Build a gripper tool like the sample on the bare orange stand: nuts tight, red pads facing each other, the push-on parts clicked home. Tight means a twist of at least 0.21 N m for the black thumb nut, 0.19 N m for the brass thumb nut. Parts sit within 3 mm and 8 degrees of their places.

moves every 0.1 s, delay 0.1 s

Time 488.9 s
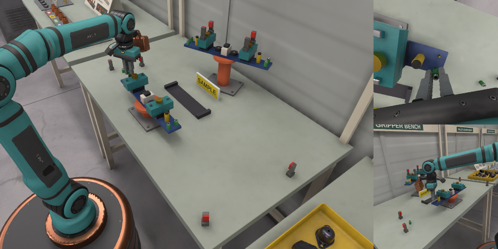C542 R436671521500600500410500543014

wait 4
R500499498
hold
hold
R500501498
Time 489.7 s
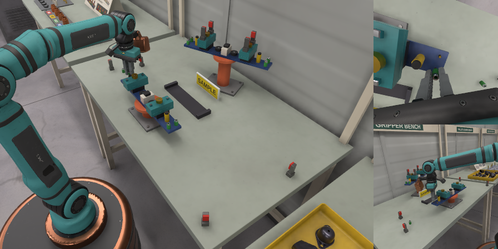C542 R436671521500600500410500543014

R500504499
R500507499
R500509499
R499510499
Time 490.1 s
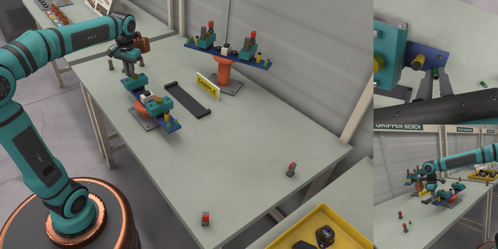C542 R436673521500600500410500543014

R499511499
R499510499
R499510499
R499511499
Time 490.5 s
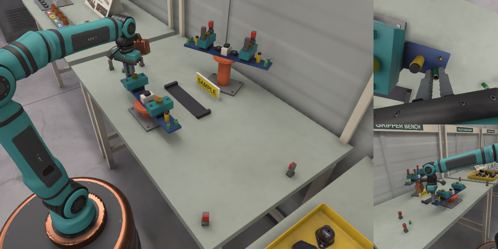C542 R436674521500600500410500543014

R499510499
R499506499
R499502498
R499499499
R499496498
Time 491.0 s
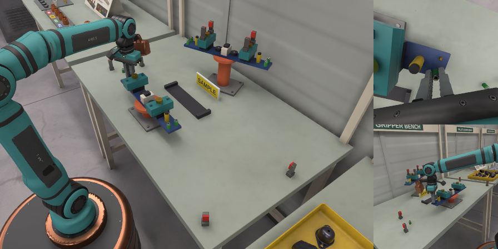C542 R436675521500600500410500543014

R499495499
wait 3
R499495498500500500510
R499495498500500500508
hold
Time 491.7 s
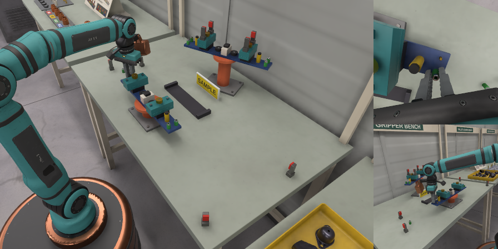C542 R436674521500600500410500543022

R500499499
hold
hold
hold
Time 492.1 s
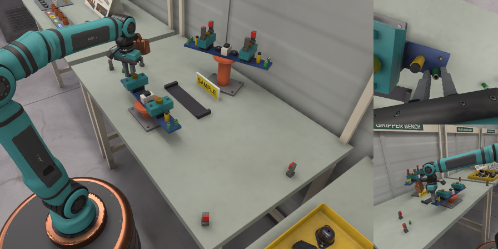C542 R436674521500600500410500543022

hold
R499492499
R499485500
R497478505501497500500
R494475513500493500515
R488478529500485500500
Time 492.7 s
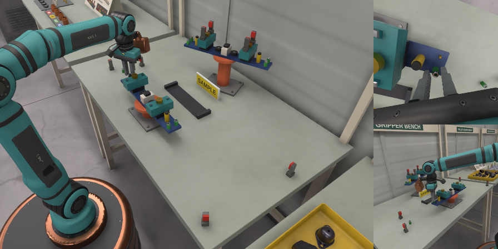C542 R436671521500600500410500543022

R482484544500478500500
R476493557500472500500
R473500563500469500500
R472507565500468500500
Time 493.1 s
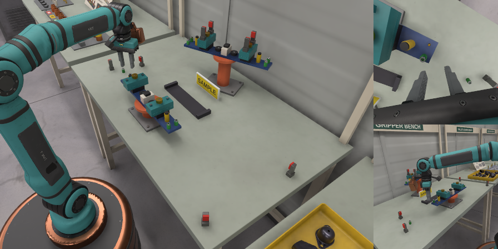C542 R432666532500600500403500525037

R472513565501468500500
R473522562501469501500
R475530559501470501500
R479539551501475501500
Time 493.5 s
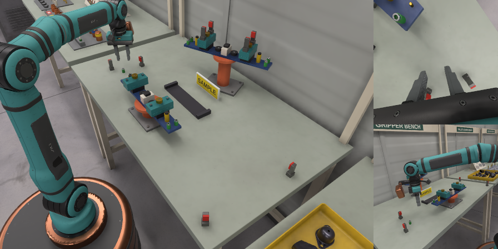C542 R423670553500600499401500489037

R483545540500480500500
R488542526501487500500
R493534514501492500500
R496521506
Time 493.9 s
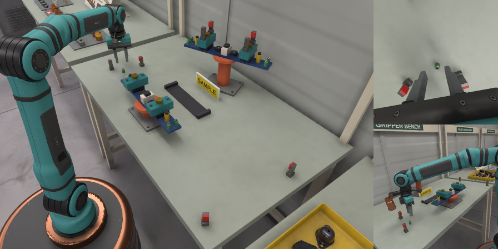C542 R418683566500600499405500469037

hold
R499504500
R500501499
hold
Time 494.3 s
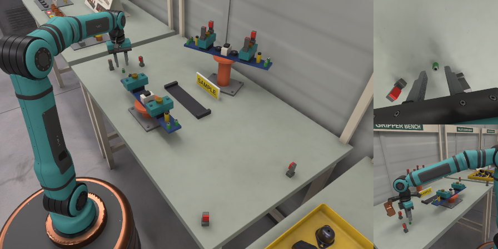C542 R417687567500600500406500466037

hold
R500506499
R499513498
R499520498
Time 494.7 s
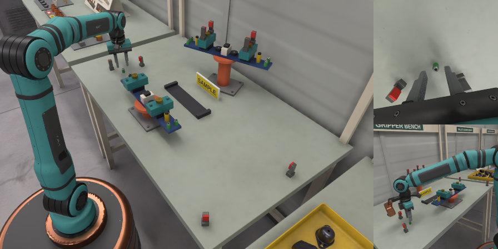C542 R417688567500600500406500467037

R499521498
R500517499
R500511499
hold
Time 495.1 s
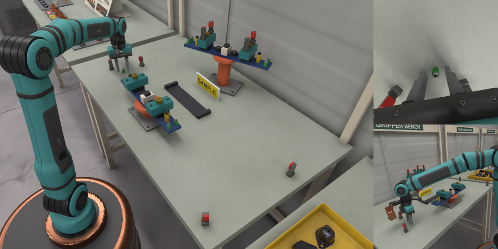C542 R417694567500600500406500467037

R500500499500500500500
hold
R499499499500500500463
R499499499
hold
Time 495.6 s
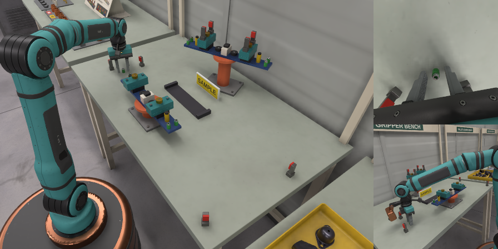C542 R417695567500600500406500467027

hold
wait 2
R500491499
R500482498500499500500
R501466493500496500500
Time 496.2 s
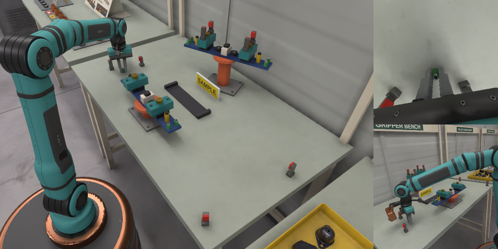C542 R417694567500600500406500467014

R503453485500490500500
R506445473500481500500
R509444460500472500500
R511451448500463500500
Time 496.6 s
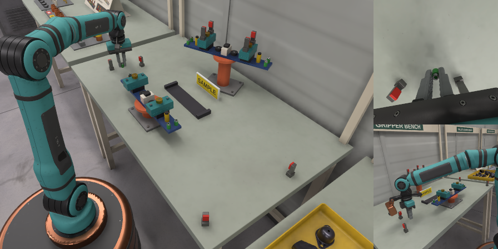C542 R419682563500600500410500456014

R513459440500457500500
R515469434499452500500
R516476431499449500500
R517484428499447500500
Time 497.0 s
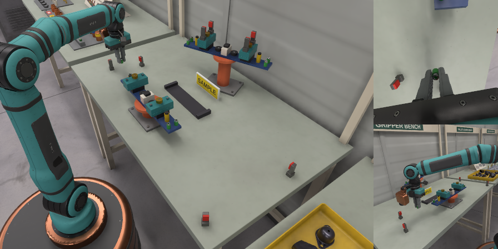C542 R422671548500600501432500426014

R517491428499447500500
R515499432500451500500
R513505441500457499500
R509511457499469499500
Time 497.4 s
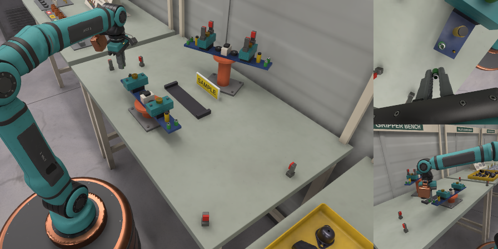C542 R428667525499600501486500401014

R506513473499481499500
R503511487
hold
hold
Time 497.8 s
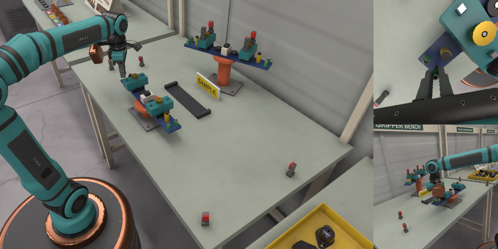C542 R430671517500600500507500400014

hold
hold
R499502499
R499505499
R499507499
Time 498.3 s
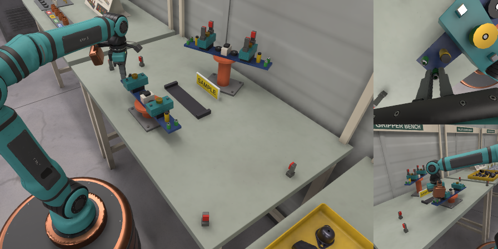C542 R430672516500600500508500400014

R499509499
R499509499
R499511499
R499510499
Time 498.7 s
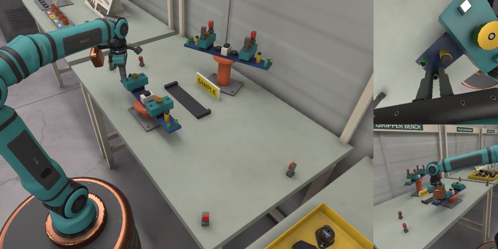C542 R430674516500600500508500400014

R499511499
hold
hold
R499506499
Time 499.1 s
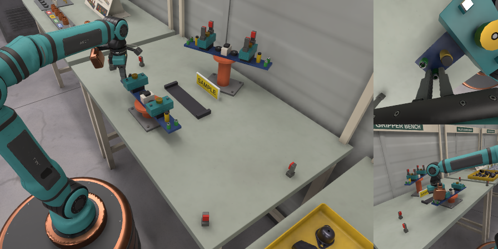C542 R430675517501600500507500400014

R499502499
R499499499
R499496499
hold
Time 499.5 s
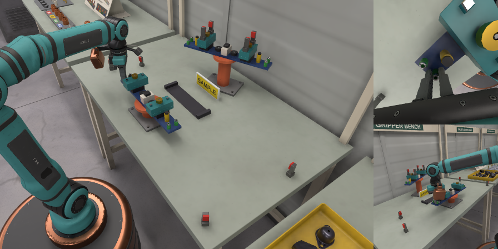C542 R430675517500600500507500400014

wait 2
R499496498500499500510
R499496498500499500508
R500497499
hold
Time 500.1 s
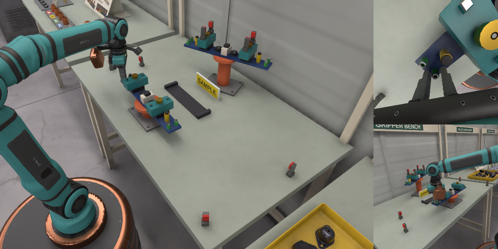C542 R429674516500600500508500400022

hold
hold
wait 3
R499491499
R498483500500501500500
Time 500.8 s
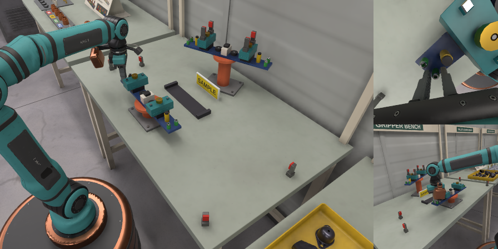C542 R430674517500600500508500400022

R495476508500506500500
R489475519500512500518
R481480536500522500500
R473485552500531500500
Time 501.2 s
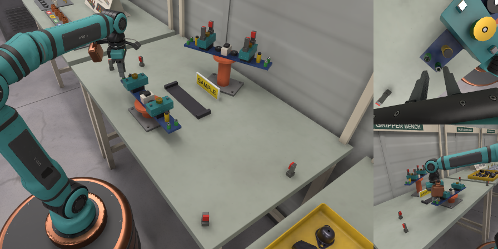C542 R428668519500600500502500400039

R467491563500538500500
R464496569500541500500
R463501570501542500500
R463505571501543500500
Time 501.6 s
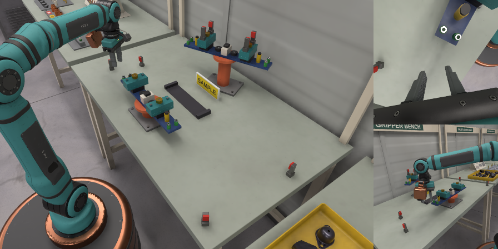C542 R419665537501600499465499406040

R463509570501543500500
R463514570501542500500
R465522566501539501500
R468528559501536500500
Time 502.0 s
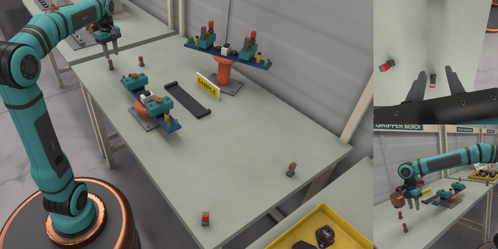C542 R408668558501600499429500430040

R476530544501527500500
R485528528501518500500
R492520514
hold
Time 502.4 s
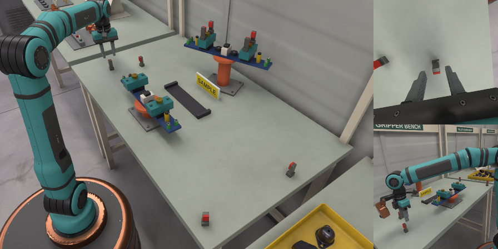C542 R401678572500600499412500453040

hold
hold
hold
hold
R499505499
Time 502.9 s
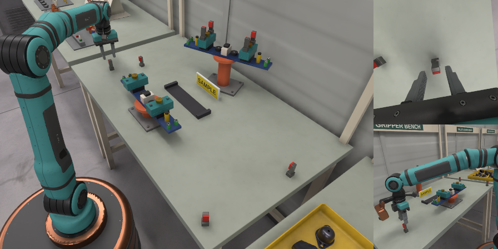C542 R401679573500600500411500454040

R499511500
R499521500
R499528500
R499529499
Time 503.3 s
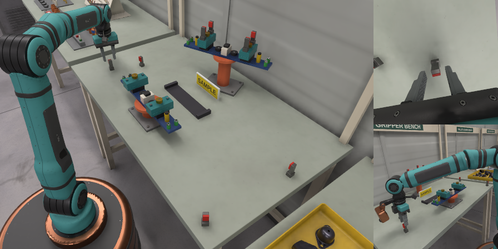C542 R401683573500600500411500454040

R499525499
R500517499
R500510499
hold
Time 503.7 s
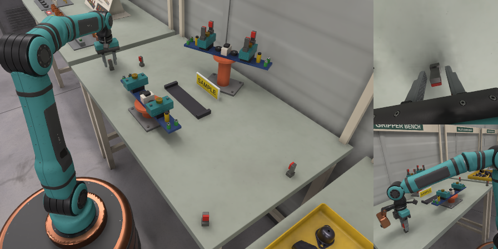C542 R401691574500600500411500454040

hold
hold
R499498499500500500460
hold
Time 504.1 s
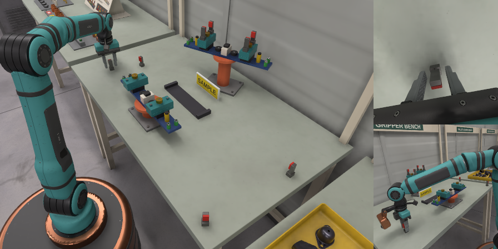C542 R401692573500600500411500454034

hold
hold
R500499499
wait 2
R500491499
R500481498
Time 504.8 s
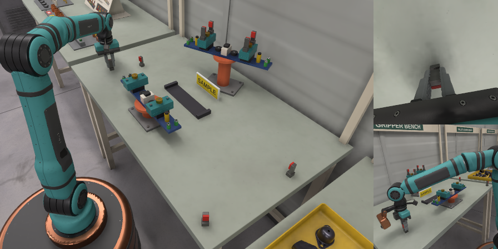C542 R401692574500600499411500454018

R502463493501502500500
R505448487501506500500
R510438477501511500500
R514436467500517500500
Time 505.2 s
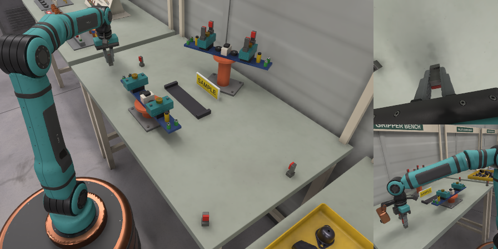C542 R402682572500600500410500457018

R519441457499523500500
R523446448499527500500
R526454442499530500500
R529461437500533500500
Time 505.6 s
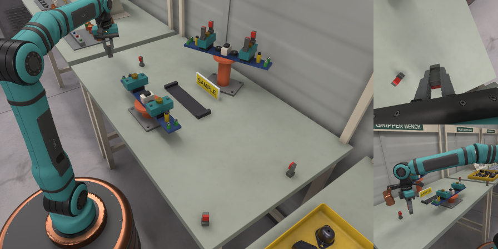C542 R408663558500600500402500482018

R530467434500534499500
R531473432500536499500
R531477430499536499500
R532482429499537500500
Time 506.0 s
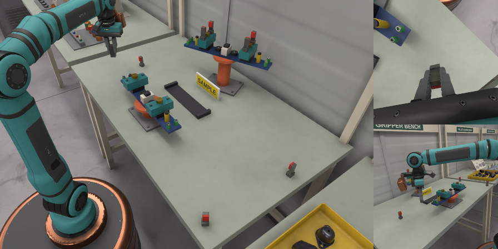C542 R416655541500600500401500513018

R532486429499537500500
R533489428499538500500
R533493428499538499500
R533496428499538499500
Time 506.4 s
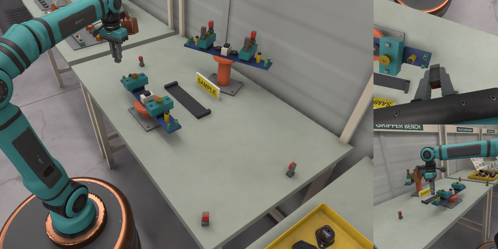C542 R426651520499600500413499549018

R531501432499536499500
R528506439499532499500
R520510454499524499500
R513512470499515499500
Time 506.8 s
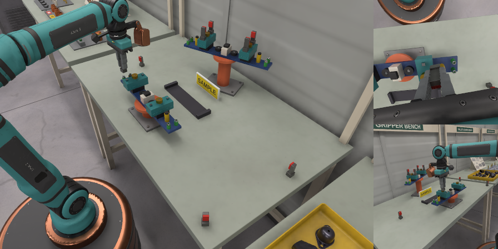C542 R435651501499600500436499577018

R506510485
R503506493500503499500
hold
hold
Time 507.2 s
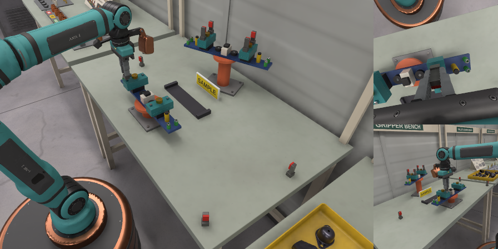C542 R438654495500600500444500583018

hold
R499499500
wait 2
R499499500
hold
R499500500
hold
R499499500
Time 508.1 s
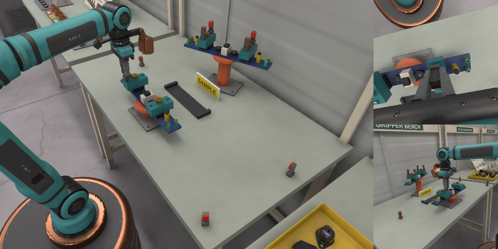C542 R438654496500600500444500583018

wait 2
R499503500
R499507500
R499510500
R499512500
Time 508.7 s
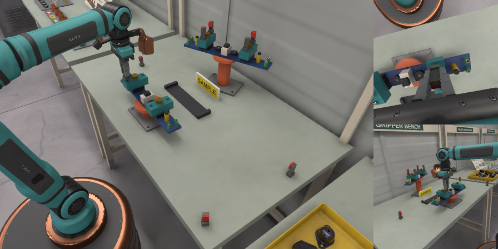C542 R438656496500600500444500583018

R499512499
R499512499
R499510499
hold
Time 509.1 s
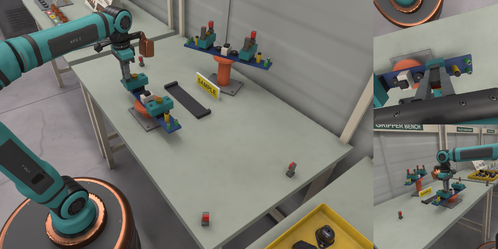C542 R438658496500600500444500583018

R499506499
R499503499
R499500499
R499497499
R499496499
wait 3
R499496499500500500510
hold
R499498500
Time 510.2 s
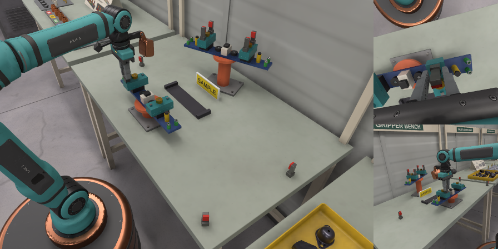C542 R438657496500600500444500583028

hold
hold
hold
R499492499
R499484499
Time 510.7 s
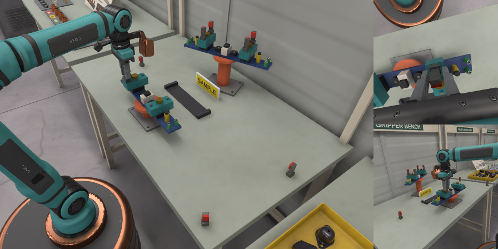C542 R438657496500600500444500583028

R499472499
R499466503
R500467516
R500474533500499500513
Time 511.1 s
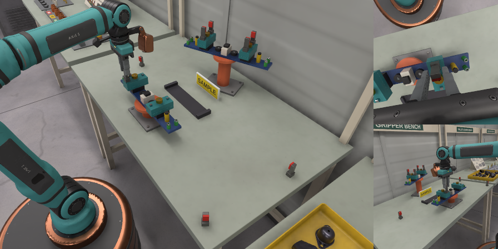C542 R438651496500600500444500583028

R501483551500498500500
R501491564500497500500
R500496571500497500500
R500500574500497500500
